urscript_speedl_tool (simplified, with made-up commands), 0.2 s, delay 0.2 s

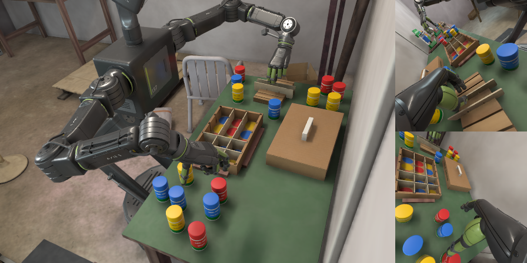R -51 638 577, 0 100 0, 92 0 40, 96, tips 15 -12 123, 24 105 124, 6 106 125, -10 40 67, -22 39 60. L 248 744 1172, -4 100 -7, 52 7 85, 13, tips 15 -33 124, 24 -61 125, 6 -61 125, -10 -40 66, -21 -39 59. Base. Camera 821, -7 65 76, 99 10 0

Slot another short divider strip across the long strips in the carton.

right: speedl(in_tool([0.000, 0.000, 0.000, 0.00, 0.00, 0.00]), a=5)
right: rq_move(0)
right: set_thumb([0.000, 0.000, 0.000])
right: set_index([0.000, 0.000, 0.000])
right: set_middle([0.000, 0.000, 0.000])
right: set_ring([0.000, 0.000, 0.000])
right: set_little([0.000, 0.000, 0.000])
left: speedl(in_tool([0.000, -0.002, -0.001, 0.00, 0.00, 0.00]), a=5)
left: rq_move(221)
left: set_thumb([0.000, 0.000, 0.000])
left: set_index([0.000, 0.000, 0.000])
left: set_middle([0.000, 0.000, 0.000])
left: set_ring([0.000, 0.000, 0.000])
left: set_little([0.000, 0.000, 0.000])
set_base([0.000, 0.000, 0.00])
